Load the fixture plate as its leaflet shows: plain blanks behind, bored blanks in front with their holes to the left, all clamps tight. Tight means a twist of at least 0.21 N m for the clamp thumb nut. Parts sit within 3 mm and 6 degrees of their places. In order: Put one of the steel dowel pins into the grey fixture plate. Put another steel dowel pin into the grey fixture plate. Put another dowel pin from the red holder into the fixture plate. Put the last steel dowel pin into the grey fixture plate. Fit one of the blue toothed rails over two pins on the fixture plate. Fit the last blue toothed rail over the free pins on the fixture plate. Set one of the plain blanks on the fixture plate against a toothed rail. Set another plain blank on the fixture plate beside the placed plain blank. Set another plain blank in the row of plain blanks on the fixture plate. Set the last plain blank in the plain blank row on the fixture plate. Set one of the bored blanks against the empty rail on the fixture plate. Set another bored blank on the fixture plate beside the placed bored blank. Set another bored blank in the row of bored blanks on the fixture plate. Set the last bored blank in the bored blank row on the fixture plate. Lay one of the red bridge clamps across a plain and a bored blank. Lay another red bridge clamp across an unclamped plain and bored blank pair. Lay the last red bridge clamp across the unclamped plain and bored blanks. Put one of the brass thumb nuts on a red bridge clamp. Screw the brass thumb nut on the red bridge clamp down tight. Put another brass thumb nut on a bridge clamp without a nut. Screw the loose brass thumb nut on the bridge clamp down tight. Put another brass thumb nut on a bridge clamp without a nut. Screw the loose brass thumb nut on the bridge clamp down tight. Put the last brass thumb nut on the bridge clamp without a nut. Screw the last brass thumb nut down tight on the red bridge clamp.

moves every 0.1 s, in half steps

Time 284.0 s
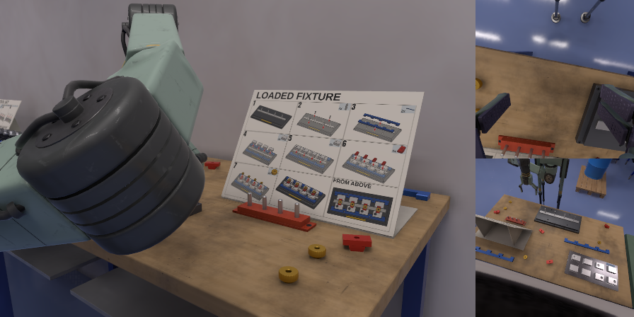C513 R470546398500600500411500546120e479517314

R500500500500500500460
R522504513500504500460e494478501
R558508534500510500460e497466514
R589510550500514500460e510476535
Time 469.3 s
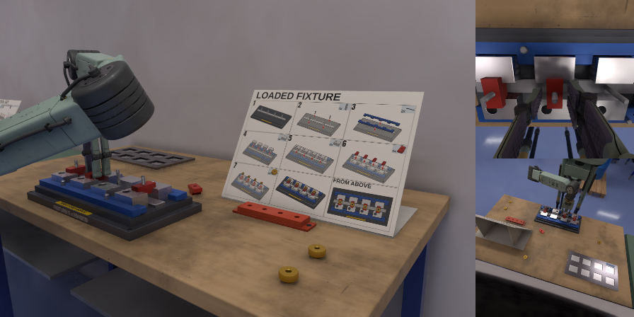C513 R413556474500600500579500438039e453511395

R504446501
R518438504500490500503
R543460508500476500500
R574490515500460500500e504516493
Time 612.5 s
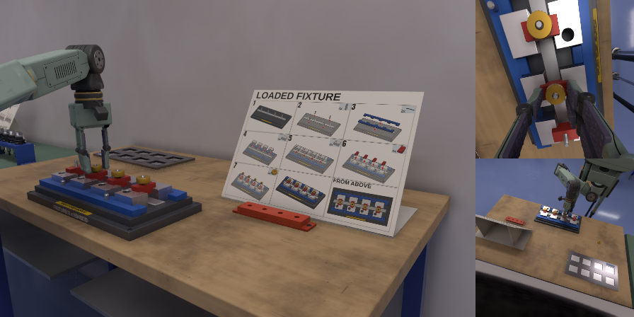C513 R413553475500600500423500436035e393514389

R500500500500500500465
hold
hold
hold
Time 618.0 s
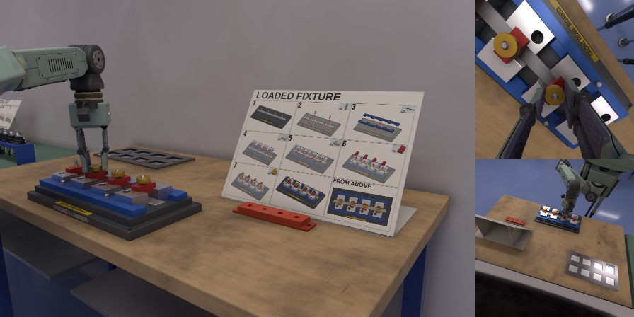C513 R413554475500600500402500483028e388506389

hold
R500500502502508500500
R500500502502512500500
hold
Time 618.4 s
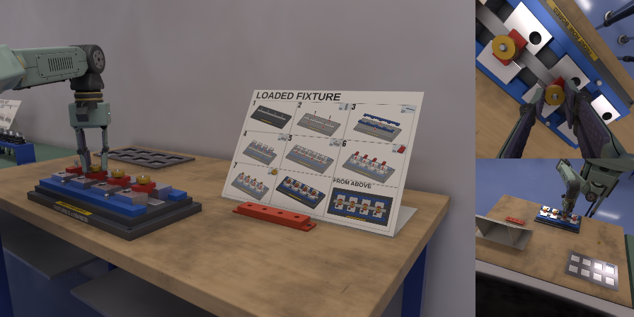C513 R413554475500600500401500487028e388505389

R499500504
hold
hold
R499500504502508500500
R499500504502514500500
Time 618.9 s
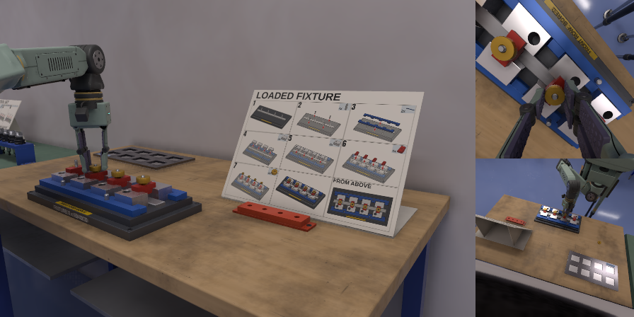C513 R413554475500600500401500490028e388505389

hold
R500500502500504500500
hold
hold
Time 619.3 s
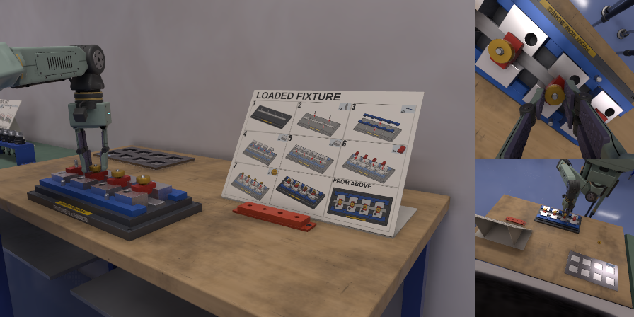C513 R413554475500600500400500494028e387504389

R500500502500508500500
R500500502500512500500
hold
hold
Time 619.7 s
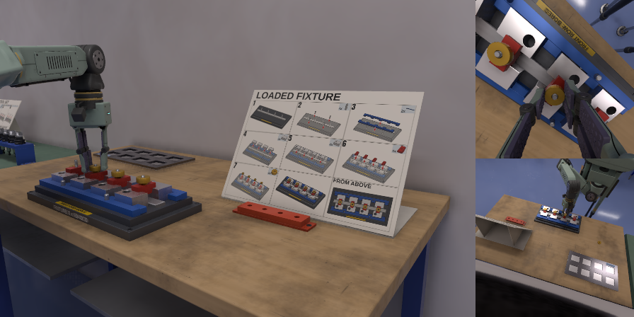C513 R413554475500600499400500498028e387503389

R499500504502504500514
R499500504502504500510
hold
hold
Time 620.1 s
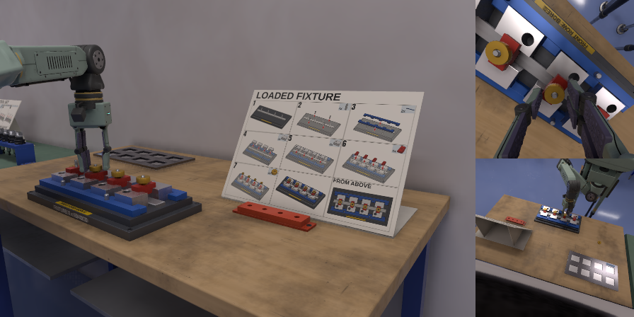C513 R413554475500600500400500500038e387503389

R500500500500500500500
hold
R500498500
R500494500
R500488500
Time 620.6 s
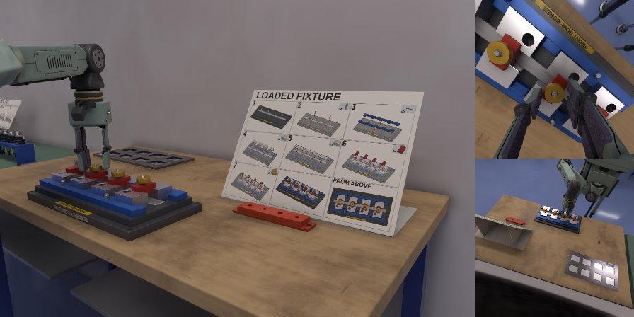C513 R413553475500600500400500500038e387503389

R497468503500494500500e509504506
R491452512500484500510e519506515
R480462534500458500500e534508531
R466484556500432500500e547512544
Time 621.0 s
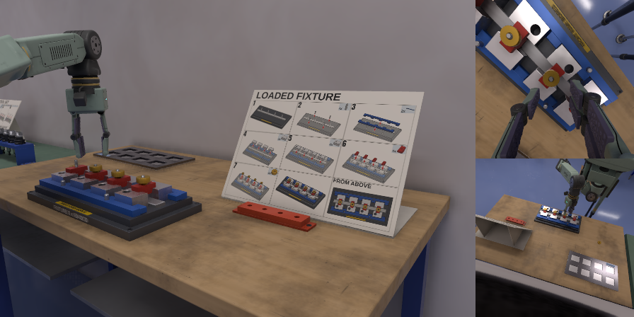C513 R410545480500600500402500478048e390504392

R457502568500416500500e558518559
R454506573500408500500e562522568
R454508575500406500500e562524578
R454508575500410500500e557522583
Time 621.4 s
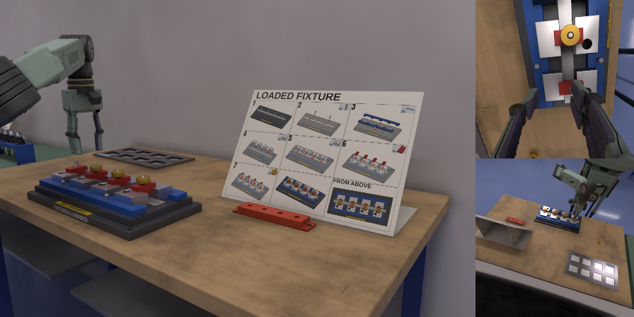C513 R401546493500600500430500428048e403508406

R451510577500406500500e551520588
R451512577500406500500e534496584
R454514575500406500500e526494582
R454516573502408500500
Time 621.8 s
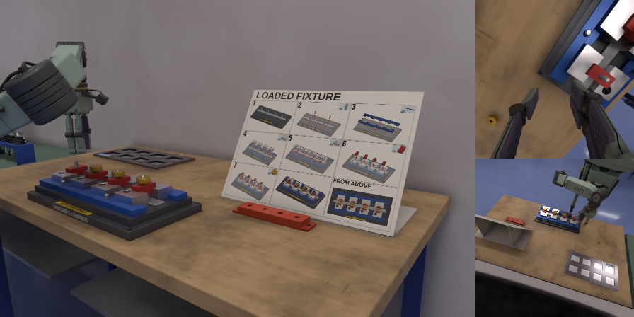C513 R390549512501600499501499400048e411509425

R454518575501408502500
R454518575500408502500e516500590
R454518573500408500500e508496588
R452518575502406500500
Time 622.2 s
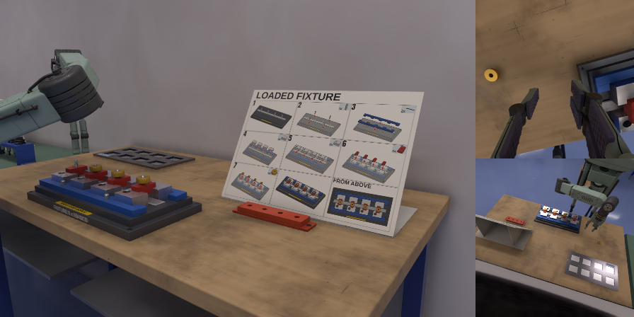C513 R380553528500600499564499423048e416510445

R454520575502406500500
R454518575502406500500e495510593
R454516573502408500500e487496581
R454516573502410500500e485504583
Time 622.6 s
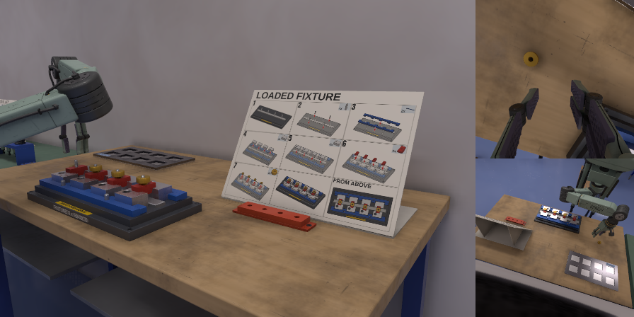C513 R370557544500600499598500483048e415513465

R456522572502410500500e484522587
R460528565502418500500e486534577
R474540543502446500500
R486550523502472500500
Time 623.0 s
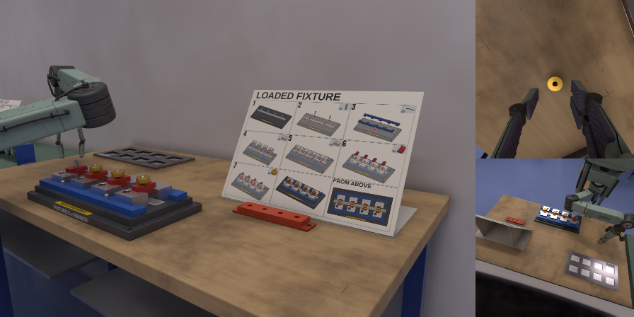C513 R363562555500600499595500530048e412519482

R496536509502488500500
R500512502
hold
hold
hold
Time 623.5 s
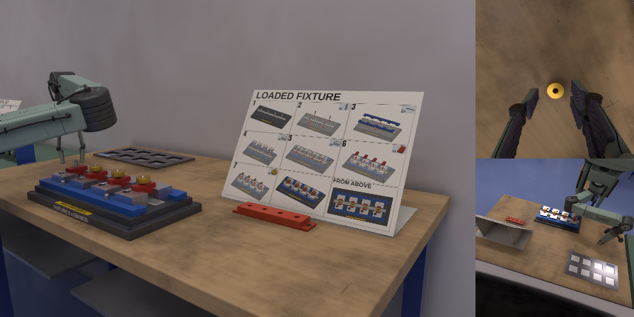C513 R362567556500600500594500535048e412521482

hold
R502514499
R503526497
R502528499
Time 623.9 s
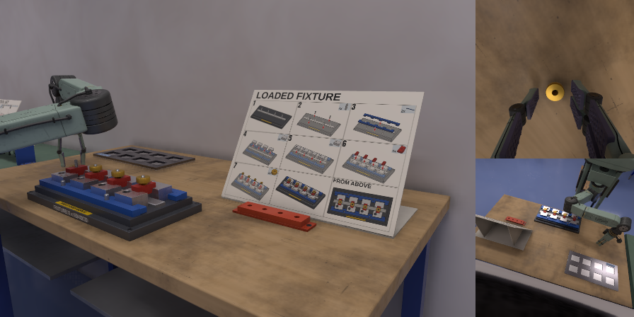C513 R363570556500600500594500535048e413523482

R502522500500500500484
R500514500
R500508500
hold
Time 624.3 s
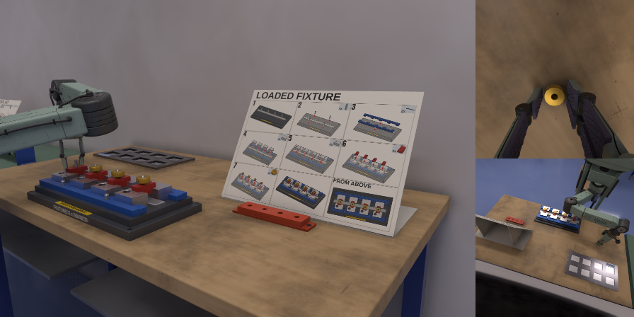C513 R363573556500600500594500535033e413524482

hold
R500500500500500500467
hold
hold
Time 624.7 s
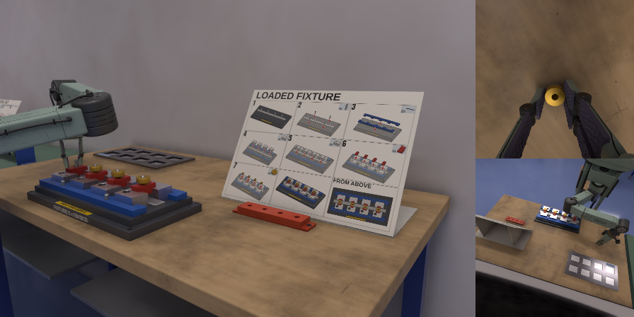C513 R363573556500600500594500535028e413524482

hold
R500498500
R500486500
R500470500
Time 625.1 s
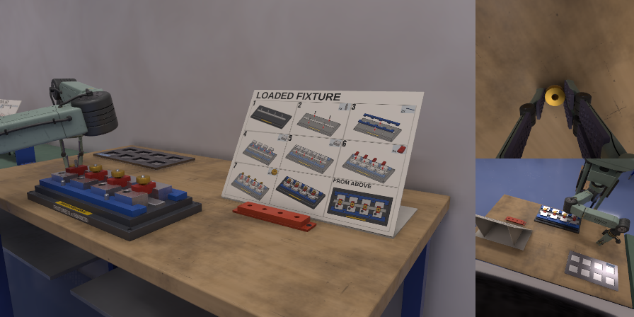C513 R363572556500600500594500535028e413524482

R500454498
R500450500
R500466500
hold
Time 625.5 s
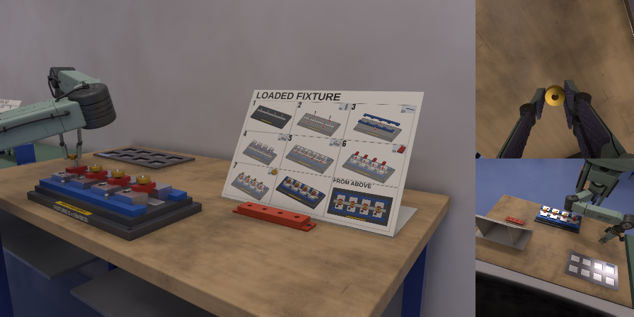C513 R363563556500600500594500535028e412519482

hold
hold
R513490472500470500500e506476464
R528482443500436500500e517482436
R536476424500418500500e520482416
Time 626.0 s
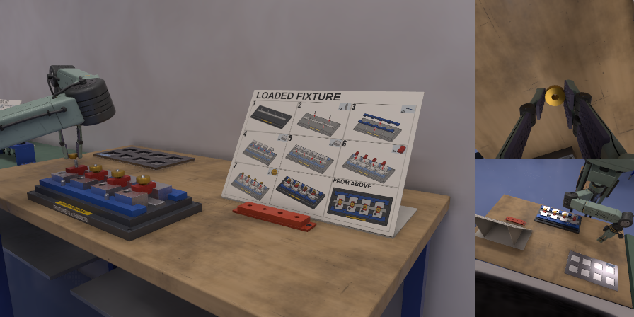C513 R366561550500600500584500555028e414517475

R539476421500410500500e518492414
R540474417498404500500e514486405
R540474415498402500500e507482401
R540474415498404500500e501482400
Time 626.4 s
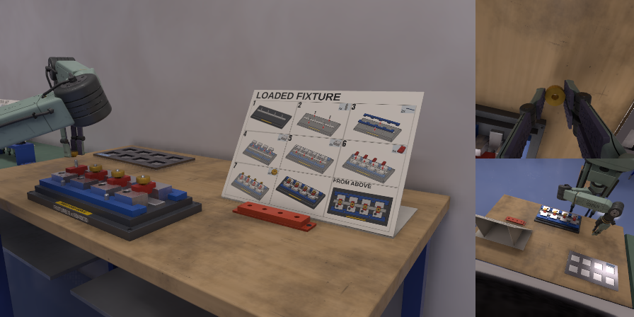C513 R374556533500600501531499595028e417514455

R542476415498404500500e495488398
R542476415498404500500e489488399
R540474417498406500500e484492402
R540474417498406500500e476488402
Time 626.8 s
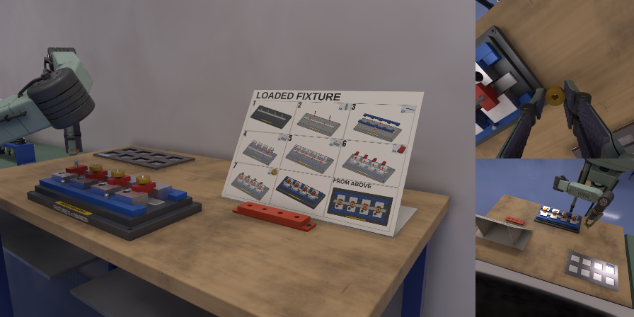C513 R381552517500600501469499595028e415512433

R540476417498406500500e467488402
R542474415498404500500e462488401
R540474417498406500500e458492408
R536476424498414500500e465504428
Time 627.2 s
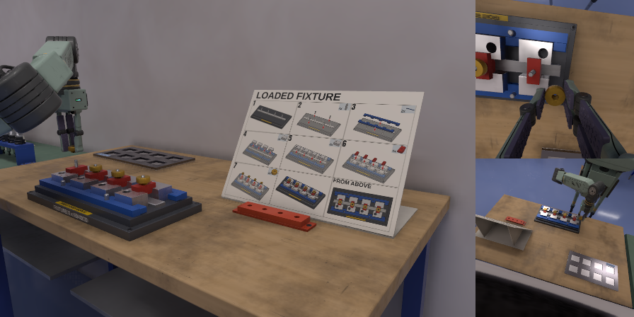C513 R391545497500600501411499546028e407510412

R528484441498430500500e484526453
R518500465498458500500
R507516487
R500514498498498500500
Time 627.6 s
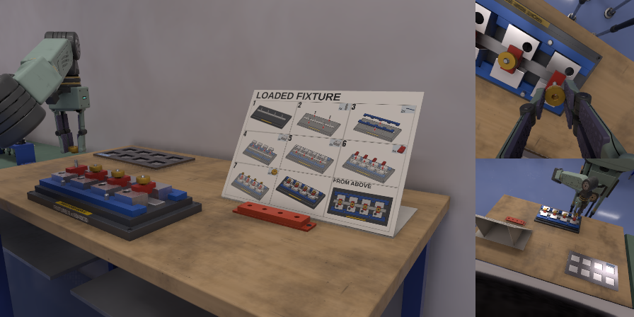C513 R395545489500600500401500515028e405515405

hold
R500500500
hold
R500502502
R502508500
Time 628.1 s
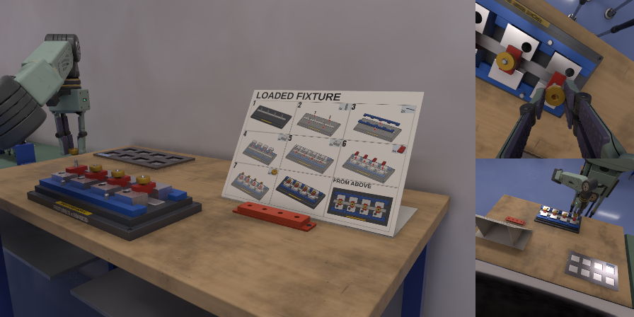C513 R395546489500600500401500515028e405516405

R502514500
R502520500
R500522500
R500520500
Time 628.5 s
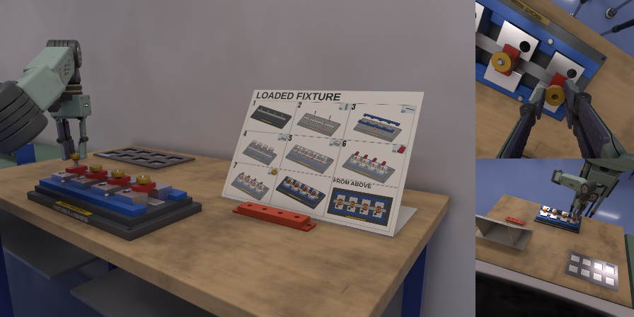C513 R395550489500600500401500515028e406518404

R500520500
R500516500
R500510500
hold
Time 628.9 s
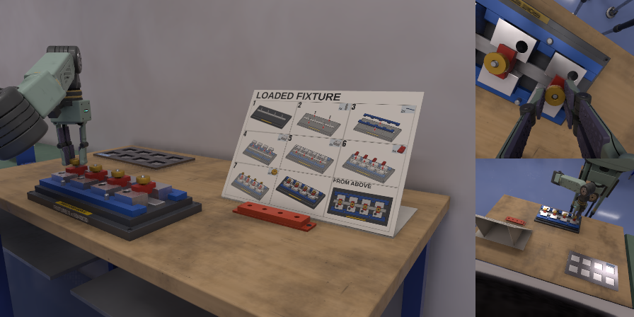C513 R395553489500600500401500515028e406520404

hold
R501504502500546500500e485472486
R500504502500590500500
R500504502500608498500
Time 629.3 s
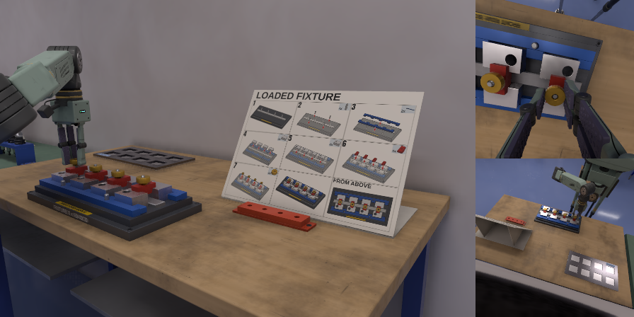C513 R395553489500600500416500554028e403515402

R500504502500610498500e461434483
R500504502500610500500
R501504502500612500500e479466495
R501504502500612500500e498498500
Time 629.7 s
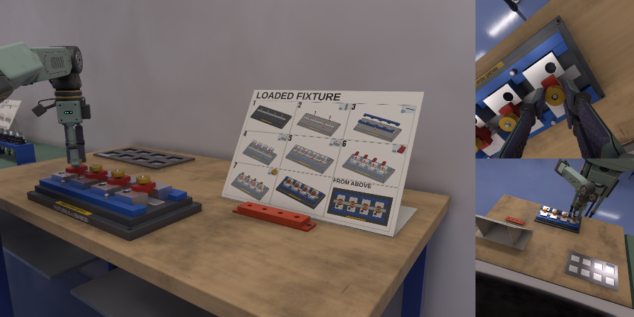C513 R395553489500600500480500598028e396504399

R501504502500614500500e506508501
R500504502500612498500e496492499
R501504502500610498500e496492501
R501504502500610500500e500498502
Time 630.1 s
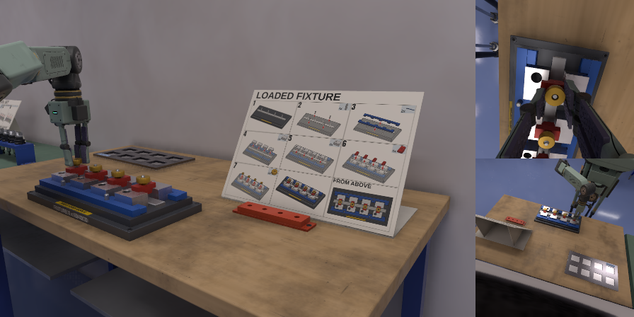C513 R395553489500600500549500587028e396503399

R501504502500614500500e500498502
R501504504500612500500e500496502
R501504502500612500500e504504501
R501504502500612500500e506508501
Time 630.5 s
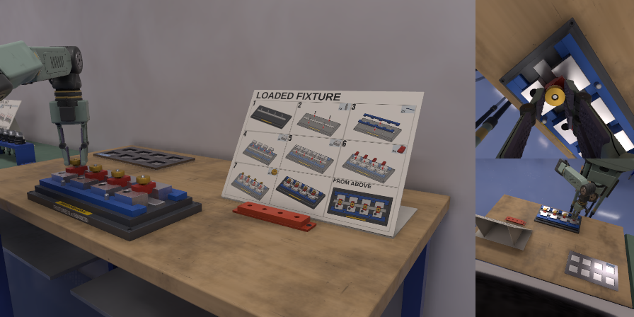C513 R395553489500600500599500514028e396503399

R501504502500612498500e502502500
R501504502500612498500e498498500
R501502502500610500500e502504500
R501502502500612500500e504506501
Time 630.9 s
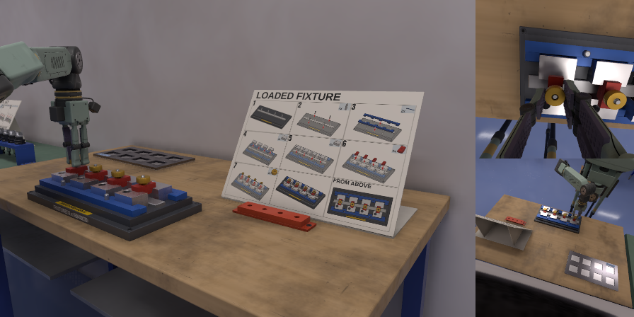C513 R395553489500600500579500438028e396503399

R501502502500610498500e500498500
R501502502500614498500e500498500
R501502502500614500500e502502500
R501502502500612500500e504506501
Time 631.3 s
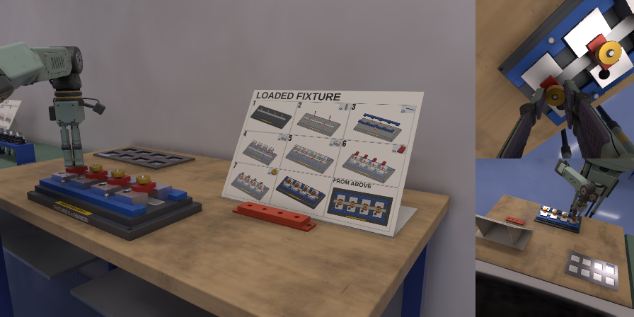C513 R395553489500600500509500400028e396503399

R500502502500612500500e500500500
R500502502500612498500e500498500
R500502502500612498500e502502500
R500502502500612500500e504506501
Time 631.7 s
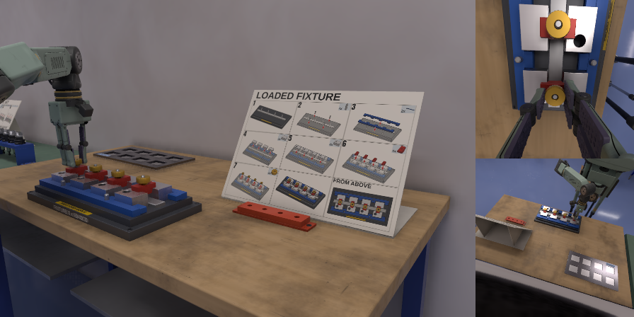C513 R395553489500600500433500426028e396503400

R500502502502602500500e498498500
R500502502502564500500
R500502502500524500500
hold
